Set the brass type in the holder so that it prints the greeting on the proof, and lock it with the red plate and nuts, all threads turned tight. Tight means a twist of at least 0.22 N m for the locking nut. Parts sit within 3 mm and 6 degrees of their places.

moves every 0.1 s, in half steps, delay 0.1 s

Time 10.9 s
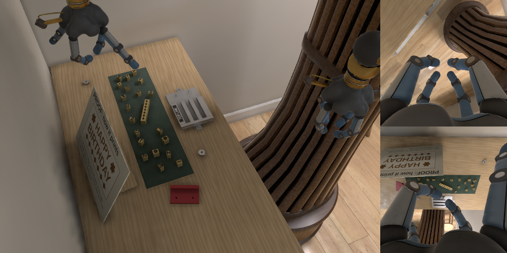C552 R428671453500600500540500592018t500481663i644500659m500519663r356500659e524623487 L605697407500600500458500591034t500527679i527500679m500473678r473500679e702611444

R530534544
R542544560500498500500
R553550575500496500500
R560546582500496500500
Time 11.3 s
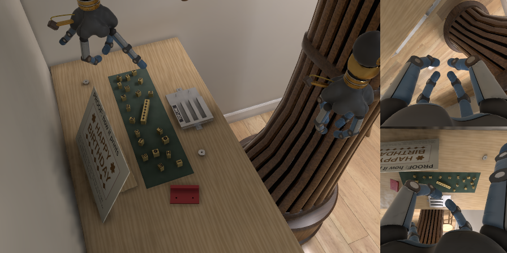C552 R435679463500600500539500592017t500481663i644500659m500519663r356500659e534631497 L605697407500600500458500591034t500527679i527500679m500473678r473500679e702611444

R565536589500496500500
R565526589
R562518586501498499500
R556510578501496499500
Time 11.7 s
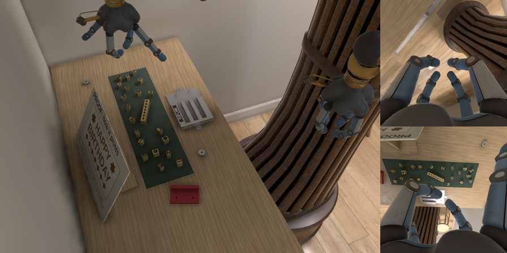C552 R447686480499600499536501593017t500481663i644500659m500519663r356500659e546638507 L605697407500600500458500591034t500527679i527500679m500473678r473500679e702611444

R541504556
R526502534
R511500515
hold
